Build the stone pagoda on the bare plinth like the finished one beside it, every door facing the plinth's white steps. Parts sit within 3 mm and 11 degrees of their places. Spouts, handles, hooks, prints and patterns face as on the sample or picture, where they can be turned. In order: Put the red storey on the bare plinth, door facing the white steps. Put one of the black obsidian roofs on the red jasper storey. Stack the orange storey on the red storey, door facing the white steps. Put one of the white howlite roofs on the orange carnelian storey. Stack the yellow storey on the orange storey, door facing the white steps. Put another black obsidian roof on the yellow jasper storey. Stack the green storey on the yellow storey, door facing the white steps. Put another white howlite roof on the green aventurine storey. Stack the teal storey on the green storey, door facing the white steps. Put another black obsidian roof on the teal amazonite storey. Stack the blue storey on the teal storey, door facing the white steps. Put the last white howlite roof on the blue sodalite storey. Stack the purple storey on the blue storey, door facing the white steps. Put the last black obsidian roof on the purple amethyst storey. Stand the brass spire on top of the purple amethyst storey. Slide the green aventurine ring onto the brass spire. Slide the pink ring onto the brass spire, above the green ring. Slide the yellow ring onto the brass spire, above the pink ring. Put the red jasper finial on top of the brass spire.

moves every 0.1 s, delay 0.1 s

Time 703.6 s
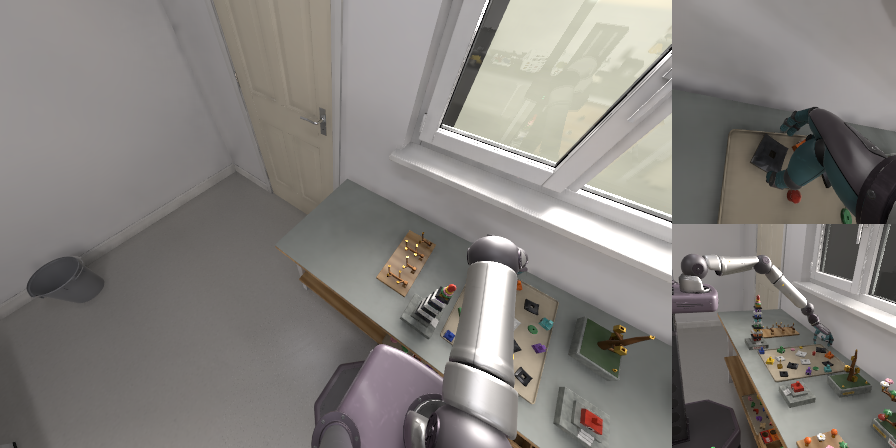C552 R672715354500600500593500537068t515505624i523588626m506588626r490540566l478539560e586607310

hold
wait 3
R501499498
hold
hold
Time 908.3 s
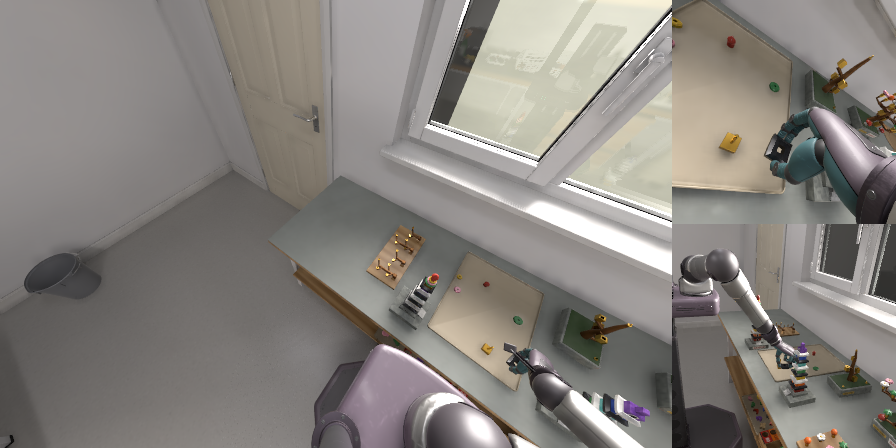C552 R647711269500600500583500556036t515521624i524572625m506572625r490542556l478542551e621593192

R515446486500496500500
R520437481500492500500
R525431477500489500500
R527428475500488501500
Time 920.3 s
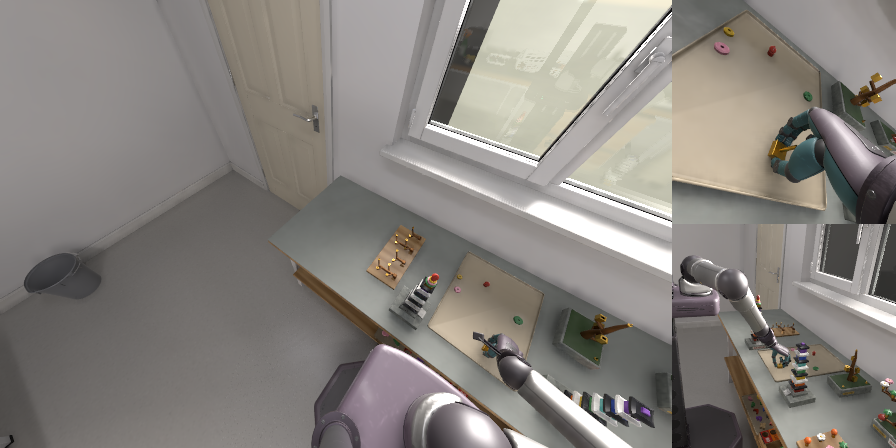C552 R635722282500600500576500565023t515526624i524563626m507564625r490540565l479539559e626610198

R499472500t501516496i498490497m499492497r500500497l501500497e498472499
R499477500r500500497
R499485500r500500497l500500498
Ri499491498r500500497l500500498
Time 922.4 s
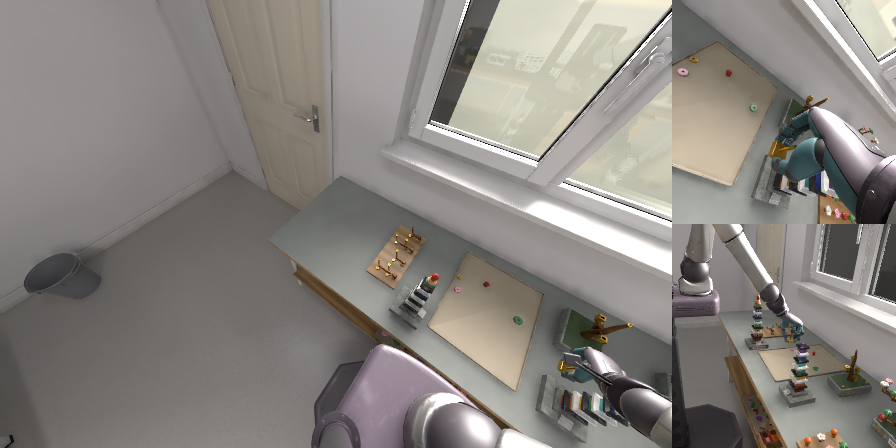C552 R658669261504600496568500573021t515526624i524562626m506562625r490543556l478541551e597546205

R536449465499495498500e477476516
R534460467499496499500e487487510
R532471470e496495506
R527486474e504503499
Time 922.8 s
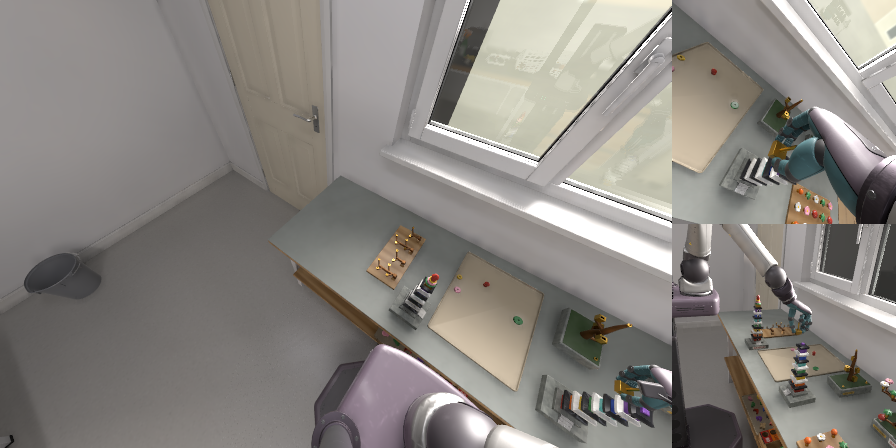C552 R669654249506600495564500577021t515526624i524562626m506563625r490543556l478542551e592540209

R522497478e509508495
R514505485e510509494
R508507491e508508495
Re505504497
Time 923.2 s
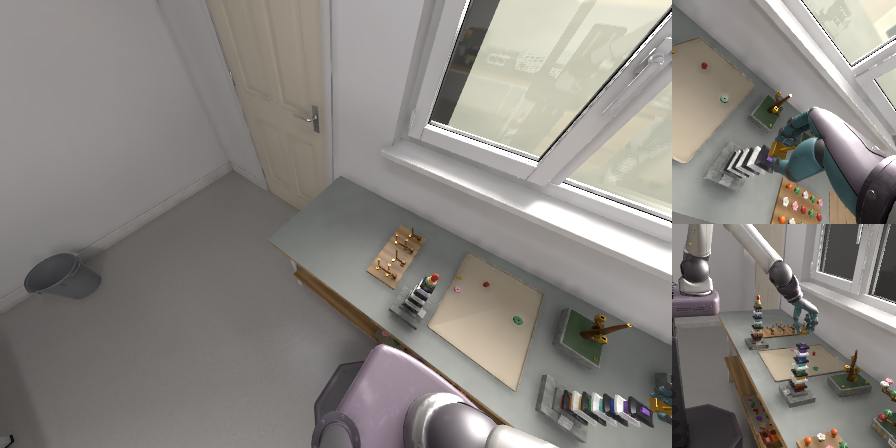C552 R676653243506600495563500577021t515526624i524562626m506563625r490543556l478542551e594543207

R500502499
hold
hold
hold
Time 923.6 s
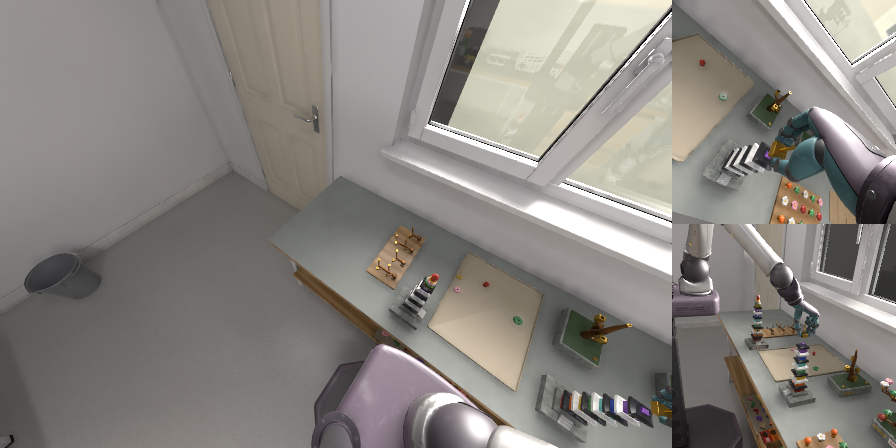C552 R677654242506600495564500577021t515526624i524562626m506563625r490543556l478542551e595543207

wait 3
R500504499500499499500
R500509498
R501516498
R501519498
R500517499
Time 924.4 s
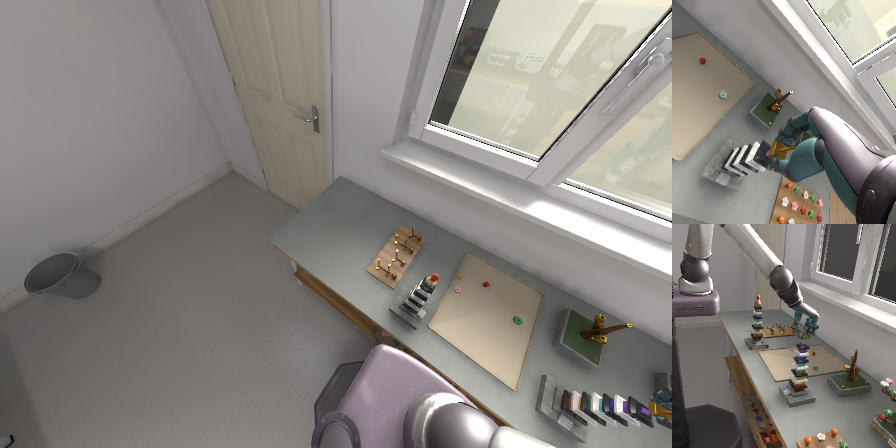C552 R678657242507600495563500578021t515526624i524562626m506563625r490543556l478542551e597546205

R500512500
R499507500
R499504501
R499504500
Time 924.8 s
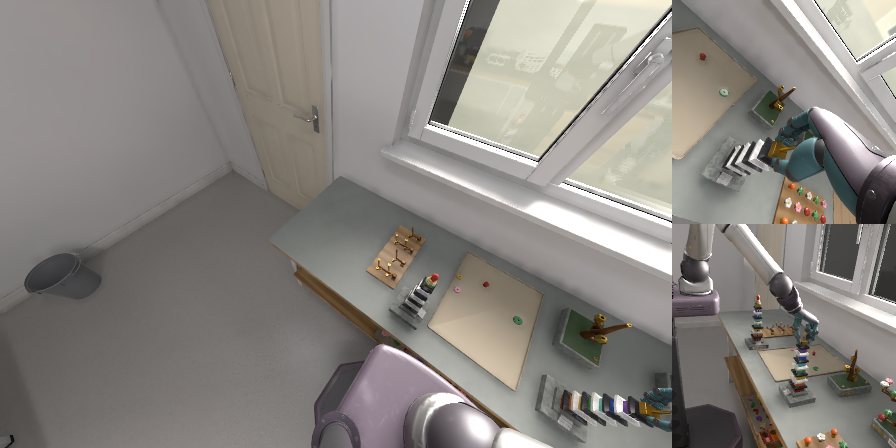C552 R678661242507600495563500578021t515526624i524562626m506563625r490543556l478542551e599548203

R499504500t503517496
R499503500
hold
hold
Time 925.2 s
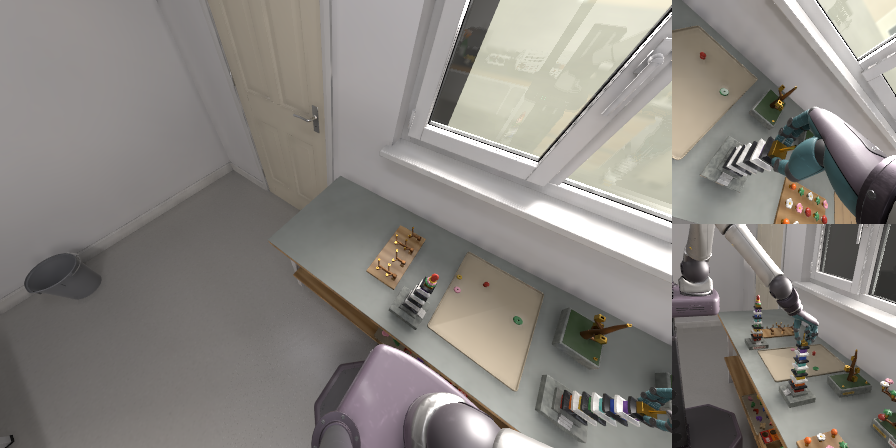C552 R678663242507600495563500578021t515526624i524562626m506563625r490543556l478542551e600549203

R499501500t502512497i498493498m500495499
Rt501504499i499498499m500498499
R499500500t500499500i500501500m500501500
Rt500497500i501503500m500504500
Rt500495500i501505500m500506500
Rt500495500i500509500m500507500r500498504l501498503
Rt500498500i500507500l500499503
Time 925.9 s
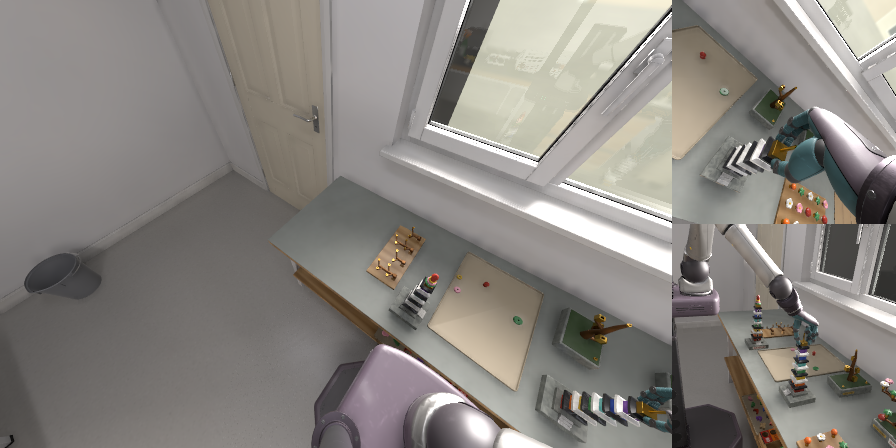C552 R678663242507600495563500578030t515522625i524566626m506567625r490543556l478542551e600549203

Rt500501500i500504500r500498507l500499504
Rt500502500r500499504l500499502
Rt500502500i500499500l501498504
Rr500500502l501499504
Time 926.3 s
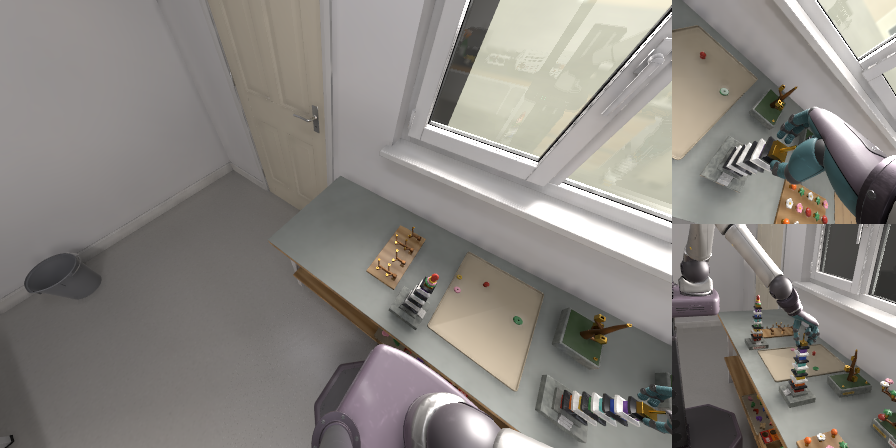C552 R678663242507600495563500578035t515521625i524571626m506571625r490541562l478541555e600549203

Rr500500502
R499498500r500500502
R499493500r500500502l500500501
R499486500
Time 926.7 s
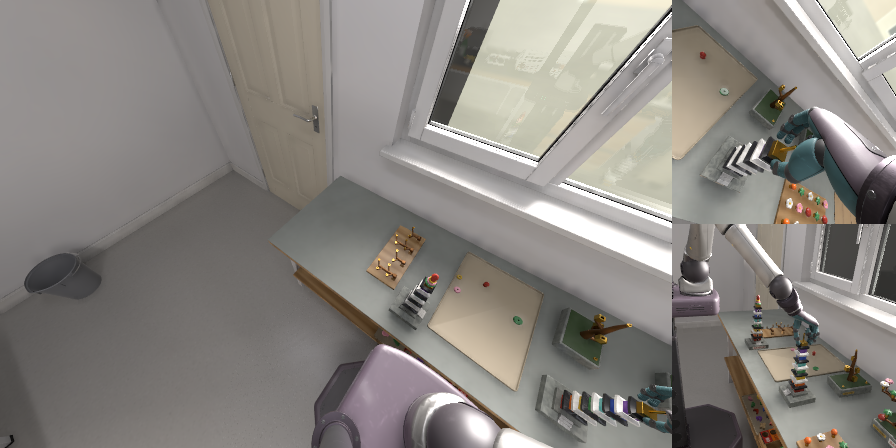C552 R678663242507600495563500578033t515522625i524571626m506571625r490541564l479539559e599549203

R499472500
R499460501t500506500i500494500m500495500
R499452502
R498452506i500494500m500495500
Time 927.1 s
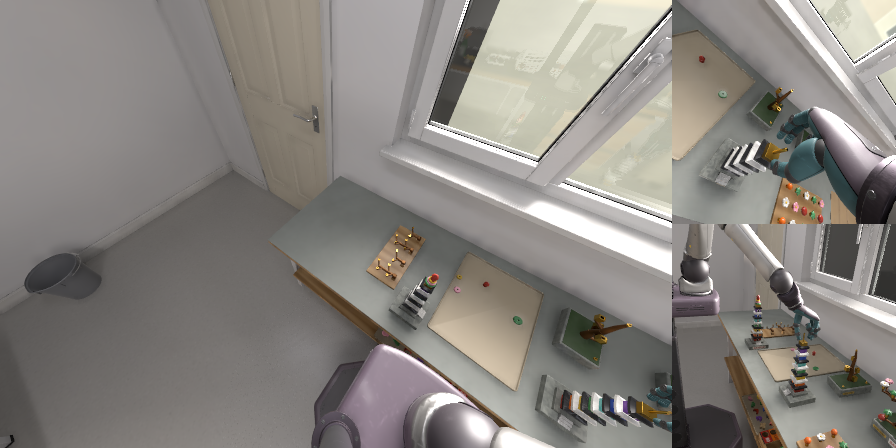C552 R678656242507600495563500578031t515523625i524570626m506570625r490541566l478539559e596545205

R497460518t500505500i500494500m500495500
R497470530t500505500i500494500m500495500
R497483540i500494500m500495500
R498492541t500505500i500493500m500495500
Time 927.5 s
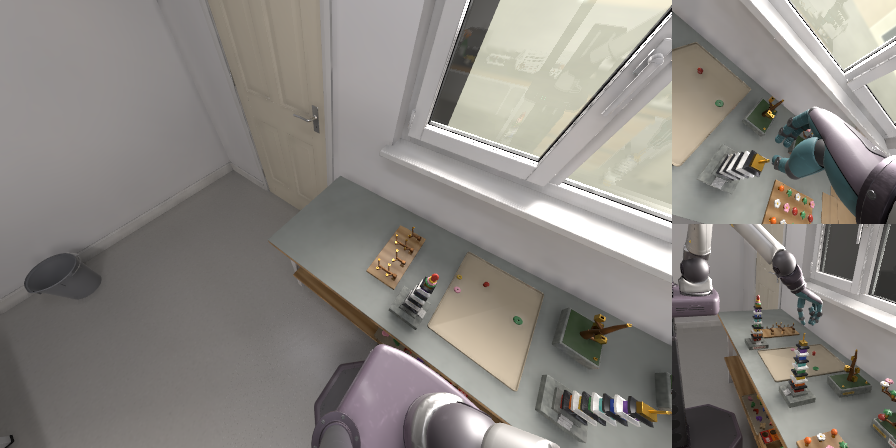C552 R678642248507600495563500578015t515531625i524560626m506562625r490541566l478539559e590538214

R498497534t500505500i500493500m500495500
R498499524t500505500i499493500m500495500
R498499513t500505500i499495499m500495500
Rt500505500m500495500
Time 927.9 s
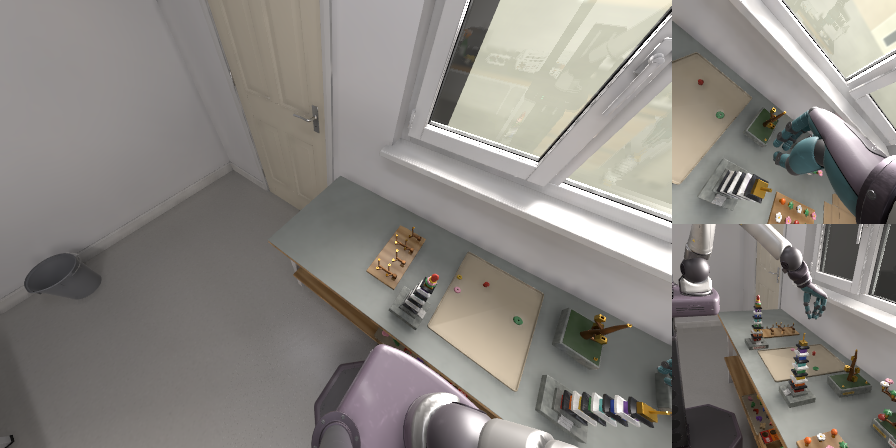C552 R678640258507600495563500578004t515536625i524554626m506557625r490541566l478539559e590537218

Rt500505500m500495500
Rt500503499i500499500m500499499
Rt500508497i499496499m500497498r500500499l501500499
Rt501513495i498493497m500495497r500500497l501500497
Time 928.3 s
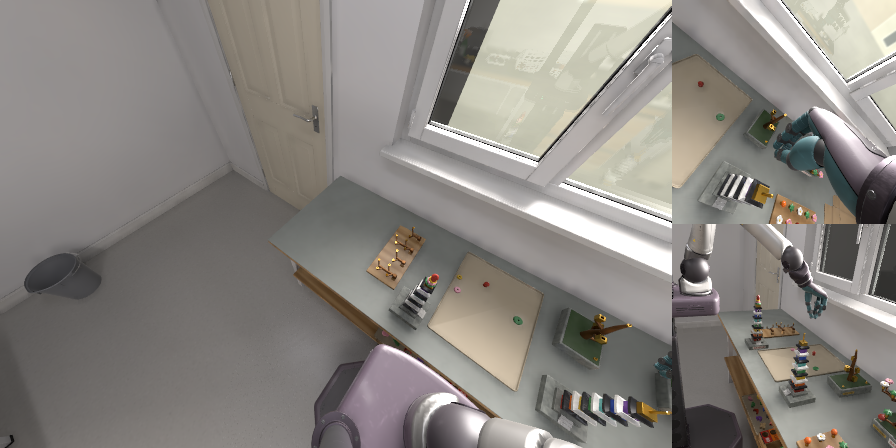C552 R677640259507600495563500578000t515541625i524551626m506552625r490541566l478539559e590537219

Rt501510496i499496498m500496498r500500498l501500498
Rt500496501i501511503m499492492r500500498
Rt500478504i499532504m498487476r500500501
Rt498453501i494547500m499490461r500500502l500500501
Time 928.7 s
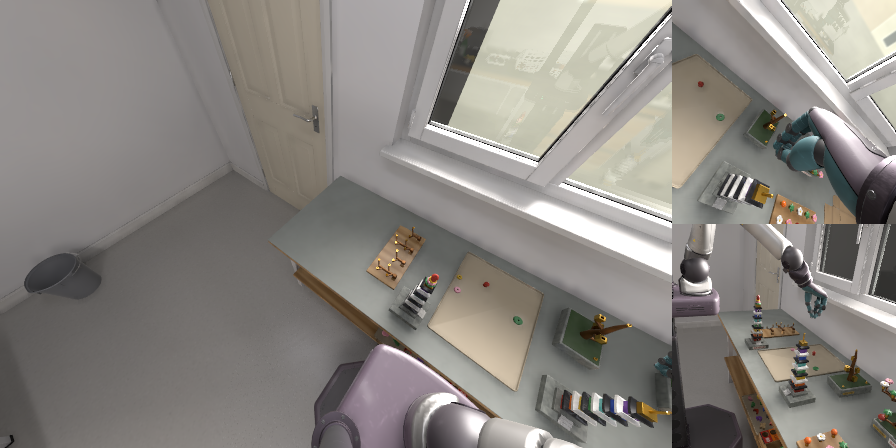C552 R677640259507600495563500578000t515542624i524552626m506550623r490541563l479539557e590537219

Rt498457500i493539497m500497462l500500502
Rt501469497i494526495m501505475r500500502
Rt501483497i496515496m501504489
Rm501502495
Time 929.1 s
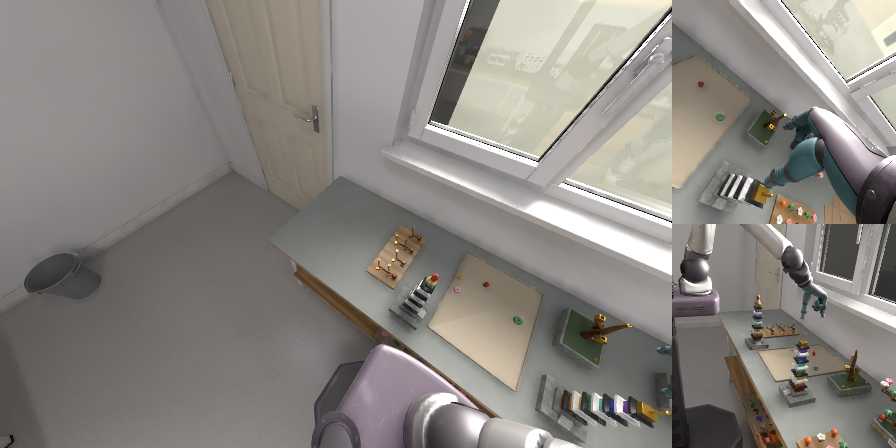C552 R677640259507600495563500578061t515494625i517600626m505542577r490541565l479539559e590537219

hold
hold
R499497502t500503501i499494501
R499497506t500511501i499482498
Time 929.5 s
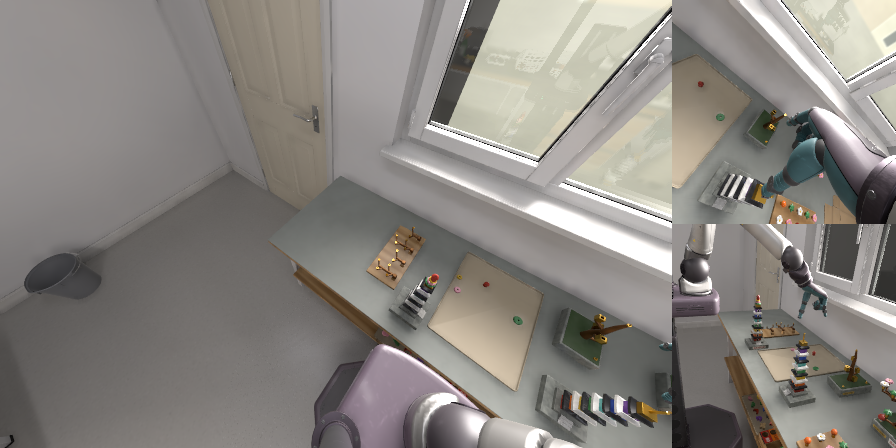C552 R677640259507600495563500578071t515488623i515606624m506543574r490541566l479539559e590537219

R499505513i500483497
R498518521t500512499i500486490
R498536530500501501500t500509495i501487485
R497549537501503501500t500511489i501489487
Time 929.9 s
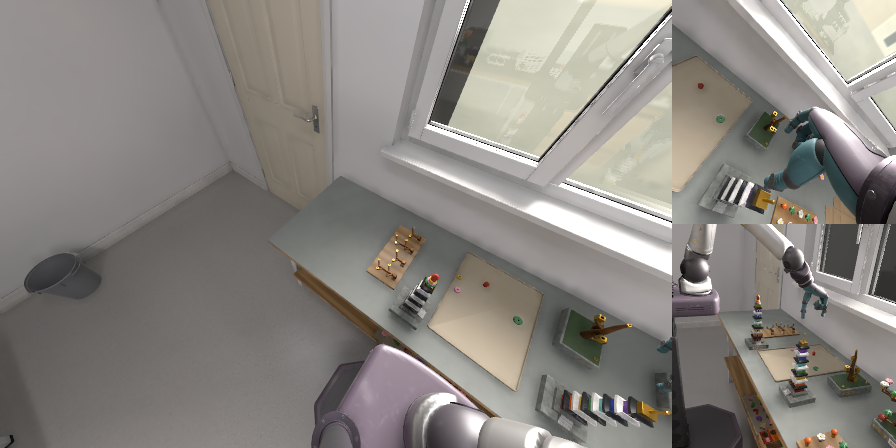C552 R678643264507600495563500578047t515502624i515584618m506543574r490541566l479539559e594539221

R497560542501505502500t501512484i501497493
R497566543502507502500t501511486i500498498
R497569544502507502500t500504498i500497499
R497570544502508501500t499501505i501493499m500500498r500500499l500500499
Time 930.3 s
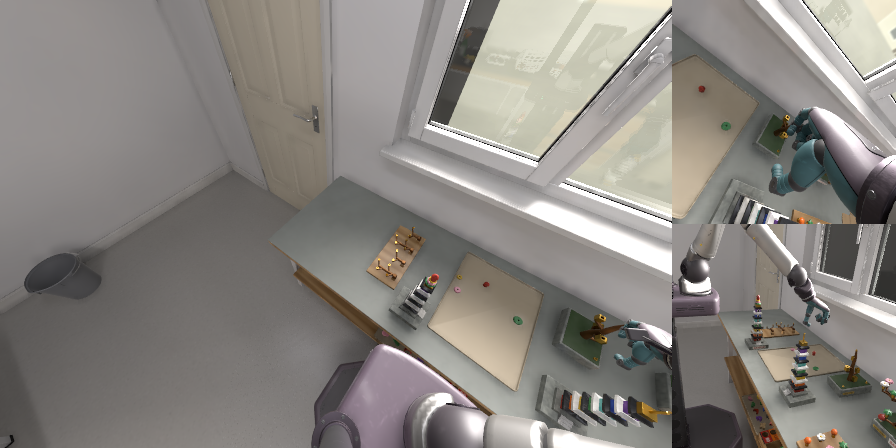C552 R677659275504600496566500575030t516515609i516577608m506543574r490541566l479539559e603545225

R497570544502508501500t500503498i500499500m499500500r500499500l500500501
R497570543502508501500t500503496i500499499m500500499l500499500
R497571542502507501500t501500495i500503501m500500501r500500501l500500501
R497571540502507501500t501500498
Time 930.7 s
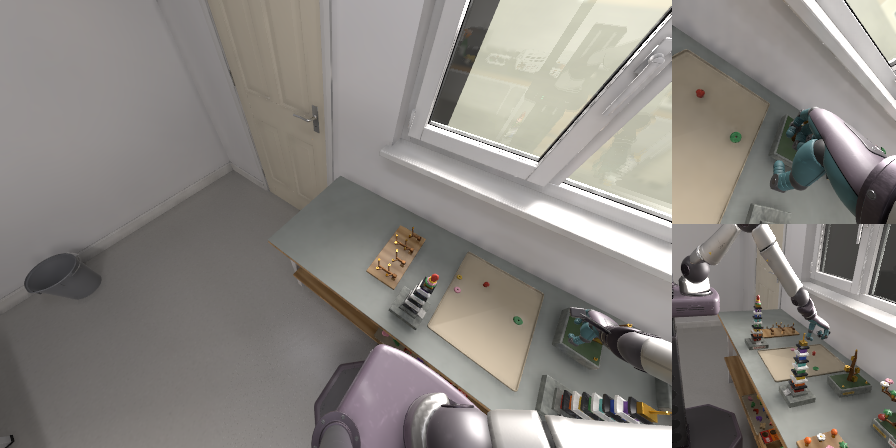C552 R677682289502600498572500569024t516519609i517573607m506543573r490540566l479539560e617560234

R497569536502507501500e528562526
R498565531501506501500t500501499e523561522
R498557523e518556515
R498548516e513547509
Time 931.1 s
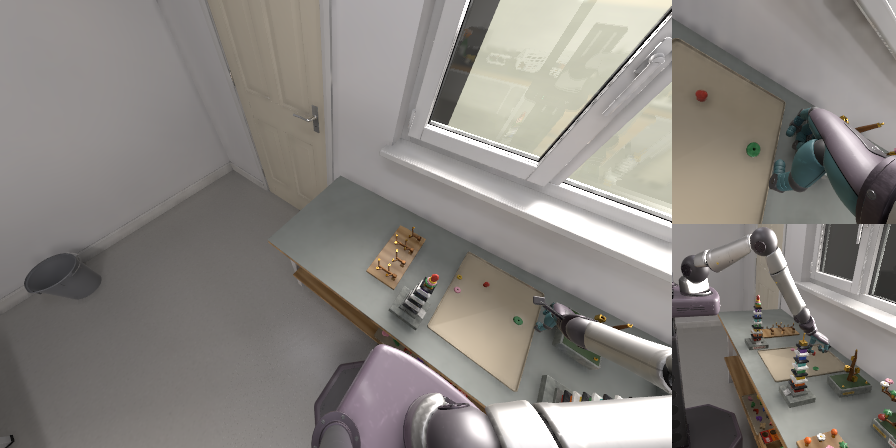C552 R676705302500600500578500563025t517519607i517575608m506543574r490540566l479539560e627580242

R498535509e509536504
R499523504e506525501
R499512501e503514500
Re502508500
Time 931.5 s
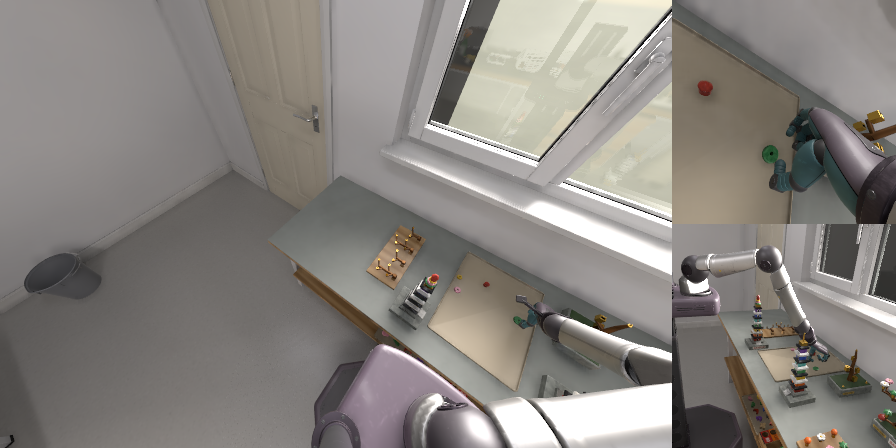C552 R676719306499600499578501562025t516519606i517575608m506543574r490540566l479539560e631594245

hold
hold
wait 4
R499505499
R499512498
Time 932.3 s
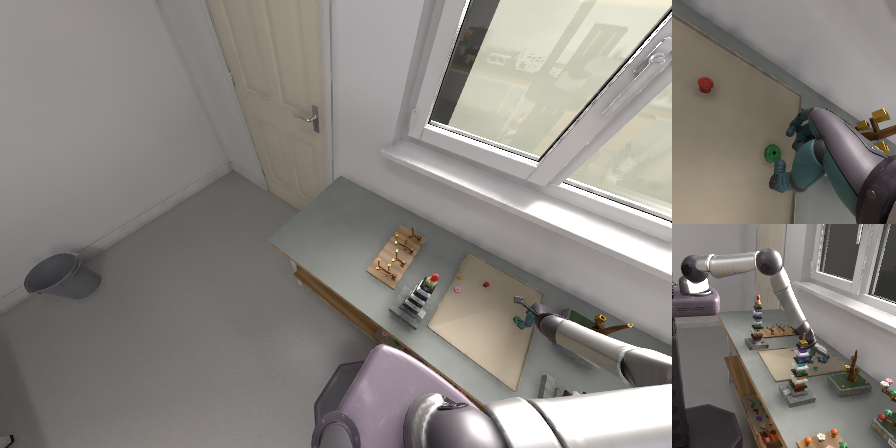C552 R676720306500600499578500562025t516519606i517575608m506543574r490540566l479539560e631594244

R499520497
R499525498
R499522498
R498517499
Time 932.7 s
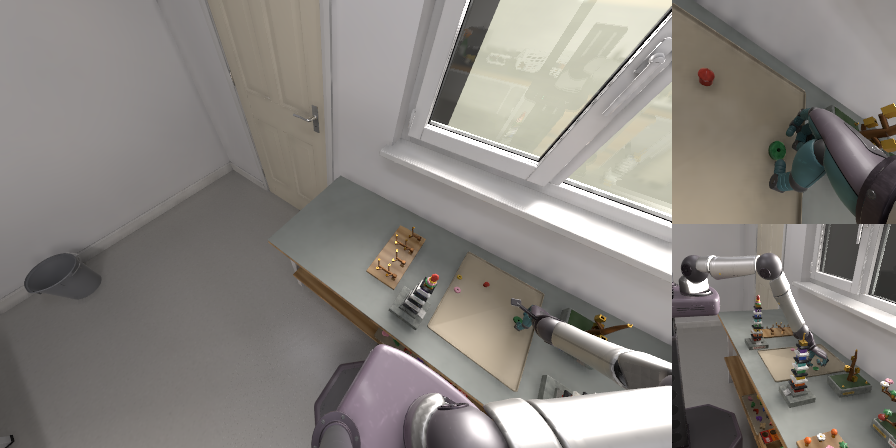C552 R676726305500600499578501562025t516519606i517575608m506543574r490540566l479539560e632602244

R499509499
hold
hold
R498502499500500500500
